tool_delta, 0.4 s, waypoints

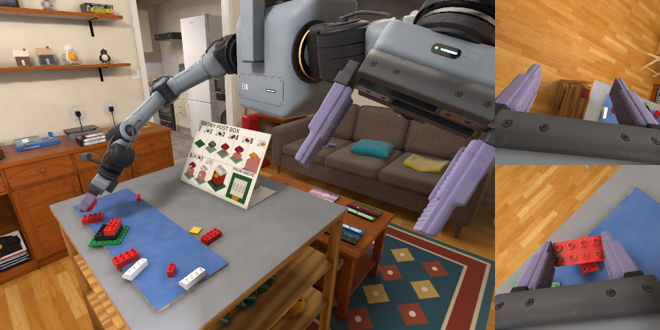R -557 459 827, -65 75 -10, -14 0 99, 62. L 94 100 202, -53 80 -27, -77 -32 55, 94. Base. Camera 551, -1 38 93, 100 2 0

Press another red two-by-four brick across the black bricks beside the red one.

R462424461497499503486 L500500500
